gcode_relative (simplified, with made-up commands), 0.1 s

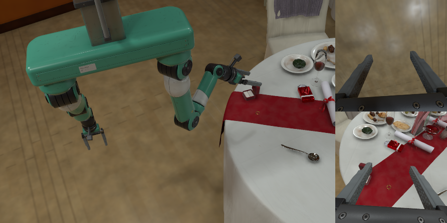R 205 -583 991, 18 -80 -57, -98 -21 0, 80. L 336 211 677, 1 0 -100, 0 100 0, 80. Base. Camera -1073 -26 2195, 71 -8 -70, -23 -97 -12

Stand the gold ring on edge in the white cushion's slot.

T1 G91 G1 X0.1 Y0.0 Z-9.6
T2 G91 G1 X0.1 Y-0.2 Z-9.9
